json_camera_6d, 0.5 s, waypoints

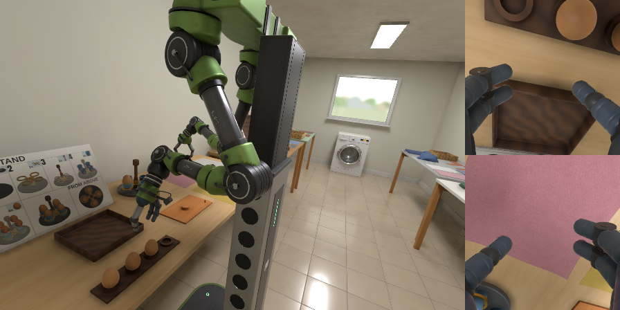R -322 9 1456, -11 96 26, 99 9 8, 61, tips 0 -39 145, 12 39 147, -12 38 146. L -309 235 770, -24 92 30, -28 22 -93, 59, tips 0 39 145, 12 -38 146, -12 -37 146. Base. Camera 1381, 11 -96 -26
{"right": {"position": [-0.322, 0.009, 1.456], "rotation": [-0.055, -0.264, 0.963, 0.992, 0.093, 0.082], "gripper": 0.061, "thumb": [0.000, -0.039, 0.145], "index": [0.012, 0.039, 0.147], "middle": [-0.012, 0.038, 0.146]}, "left": {"position": [-0.309, 0.235, 0.770], "rotation": [0.928, 0.309, -0.209, -0.284, 0.223, -0.932], "gripper": 0.059, "thumb": [0.000, 0.039, 0.145], "index": [0.012, -0.038, 0.146], "middle": [-0.012, -0.037, 0.146]}, "base": [0.000, 0.000, 0.000]}

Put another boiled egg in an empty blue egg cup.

{"right": {"position": [-0.322, 0.009, 1.457], "rotation": [-0.055, -0.264, 0.963, 0.992, 0.093, 0.082], "gripper": 0.061, "thumb": [0.000, -0.040, 0.145], "index": [0.012, 0.039, 0.147], "middle": [-0.012, 0.039, 0.146]}, "left": {"position": [-0.272, 0.276, 0.732], "rotation": [0.966, 0.259, -0.018, -0.086, 0.253, -0.964], "gripper": 0.060, "thumb": [0.000, 0.039, 0.145], "index": [0.012, -0.038, 0.147], "middle": [-0.012, -0.038, 0.146]}, "base": [0.000, 0.000, 0.000]}
